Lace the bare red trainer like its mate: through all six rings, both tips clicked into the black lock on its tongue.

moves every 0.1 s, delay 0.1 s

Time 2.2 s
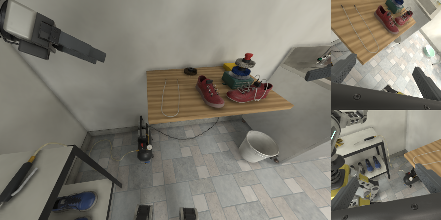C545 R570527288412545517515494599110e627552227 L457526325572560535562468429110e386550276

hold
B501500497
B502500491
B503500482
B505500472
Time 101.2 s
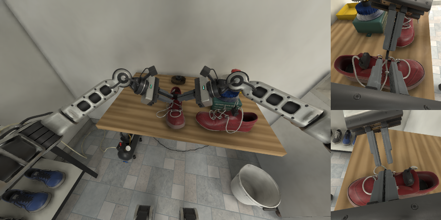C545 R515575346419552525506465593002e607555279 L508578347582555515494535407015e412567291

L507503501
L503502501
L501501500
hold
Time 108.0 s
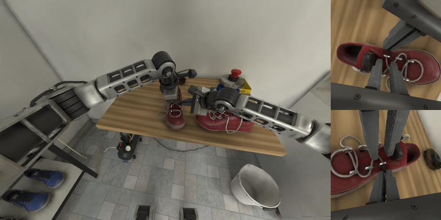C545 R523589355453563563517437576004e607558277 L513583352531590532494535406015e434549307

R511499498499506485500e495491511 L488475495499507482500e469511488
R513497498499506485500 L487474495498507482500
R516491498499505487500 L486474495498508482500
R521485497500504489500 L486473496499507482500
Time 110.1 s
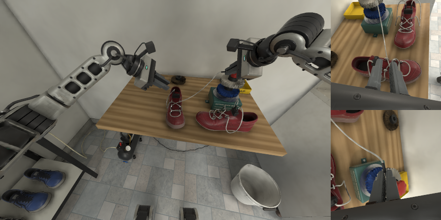C545 R563551359491570571505430571004e617535273 L503561349576563518493535407015e411556296

R481509497493496507500
R474512496490495510500
R470513496488494512500
R468514496487494513500
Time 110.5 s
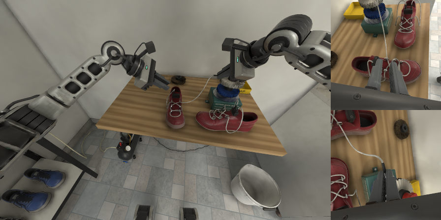C545 R554555357479577561508440579004e615537276 L503561349576563518493535407015e411556296

R468514495487494512500
R468514495487493512500 L501500500
R469514495488493513500e488508511 L507500502498499502500
R469515495488494513500e487509511 L515501504496498505500
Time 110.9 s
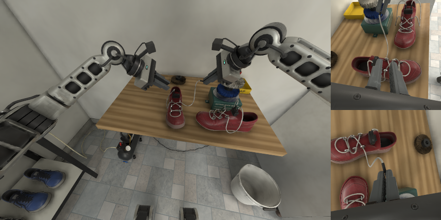C545 R540561355459581542509458590004e610540281 L503561349576563518493535406015e411556296

R470515496488494512500e486510511 L525502506493497509500
R472513496489494511500 L531502508492496511500
R479510497491496508500 L527501507493497509500
R487506498494498505500 L518501504496498506500
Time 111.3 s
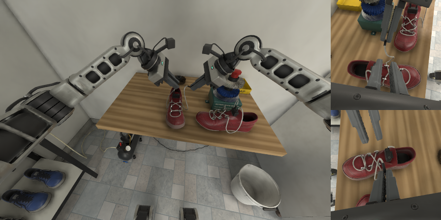C545 R528567353442578524507476597004e604544286 L514562351566574514494524403015e422551303

R493502499 L510502502498499503500
R498500499500499501500 L506505501
L507508501
R501500500500500500500 L508511502
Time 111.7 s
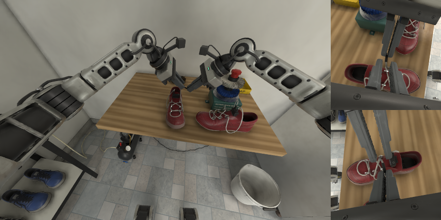C545 R526568353439577520506479598004e602546288 L519564352563577512494521402015e430548306

L507510502
L505506501
L503503500
L501501500
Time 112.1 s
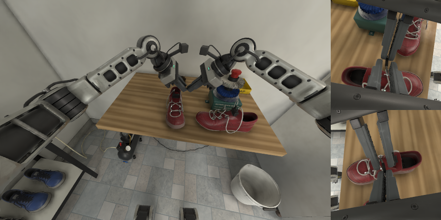C545 R526568353439577520506479598004e602546287 L522567353563577513494521402015e432549306

hold
L500499500500500500485
hold
L500500500
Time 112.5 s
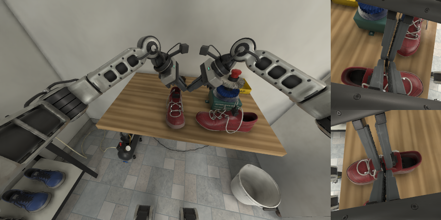C545 R526568353439577520506479598004e602546287 L522567353563577512494521402004e432549306

hold
hold
hold
R500500500500500500511
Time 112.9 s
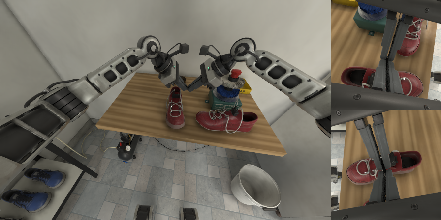C545 R526568353439577520506479598004e602546287 L522567353563577513494521402004e432549306

hold
hold
R502500500
R506500500
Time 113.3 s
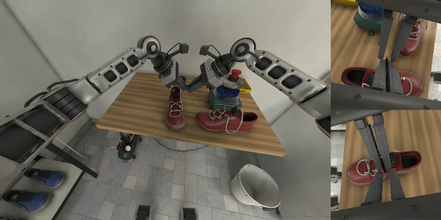C545 R526568353439577520506479598015e602546287 L522567353563577513494521402004e432549306

R512500499500500501500 L499500501502501502500
R518499497501499503500 L499500502504504505500
R520496494504497507500 L498501503509509511500
R519494492506496512500 L497502505514514518500
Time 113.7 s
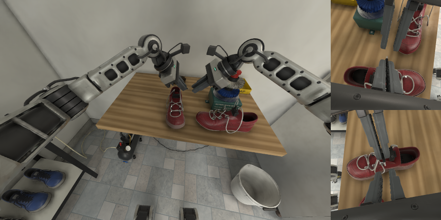C545 R532568352437575521506478597015e605546285 L521567354559579513489525404004e433548307

R518493490507496515500 L496501507517518522500
R518492490507495516500 L495501508519519524500
R515492491507495515500 L495502508518520525500
R512493493506496512500 L495502507515521526500
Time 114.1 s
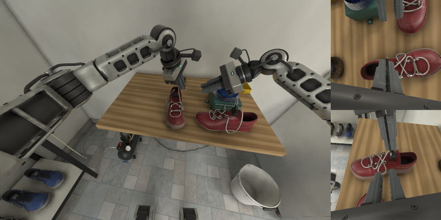C545 R539565348421557523505469595015e613551274 L519568357535591523454538420004e438539309

R508496495504498508500 L495502508512521527500
R504498497502499504500 L495502508510522527500
L495502508508522527500
L495503507507521527500
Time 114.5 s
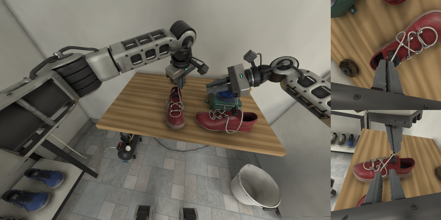C545 R542563346415547523506464593015e616554269 L517569360507594532419524447004e448530310

L496506506506516522500
L498510504504511515500
L499512502502506508500
L499511500
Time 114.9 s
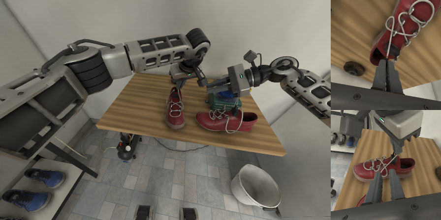C545 R542563346415547523506465593015e616554269 L516572362487591540406501467004e457526309

L500506500500501500500
L500502500
hold
hold
hold
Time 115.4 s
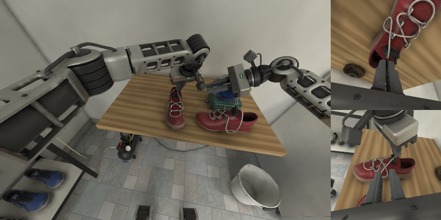C545 R542563346415547523506465593015e616554269 L516574362487591540405500469004e458527309

L502500500
L504499500
L505500500
R501500500500500501500 L504502501500499501500
L501504501
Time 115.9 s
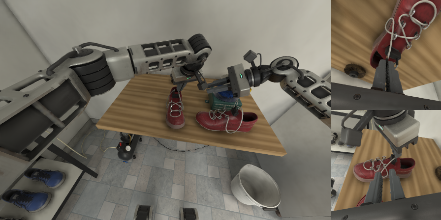C545 R542563346415547523506465593015e616554269 L517574362487591540405500468004e459527309

L498504500500500500500
L496502500
L496501500
hold
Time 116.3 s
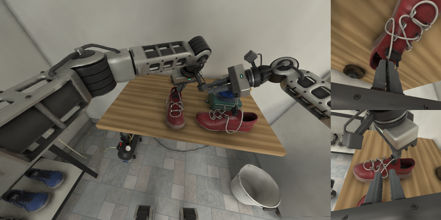C545 R542563346415547523506465593015e616554268 L517576362487591540405500468004e459528309

L499500500
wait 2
L500500500
L500501500
L500503500
L499505501
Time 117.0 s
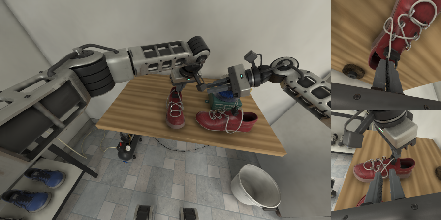C545 R542563346415547523506465593015e616554268 L516576362487591540405500468004e459528309

L499507501500501500500
L499509501
L500511500
L500513501
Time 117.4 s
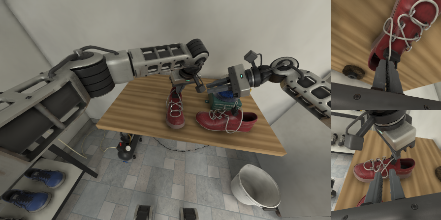C545 R542563346415547523506465593015e616554269 L516577363487591540405500469004e458529309

L500514501
L500512501
L500511501
L500510501
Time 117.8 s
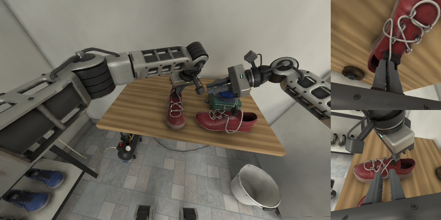C545 R542563346415547523506465593015e616554269 L516579363487590541405500469004e458530310

L500507501
L500504500
L500500500
L500497500
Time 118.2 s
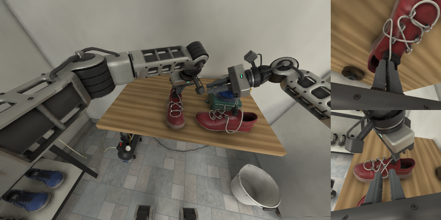C545 R542563346415547523506465593015e616554268 L516579363487591540405500469004e458529309

hold
hold
hold
hold
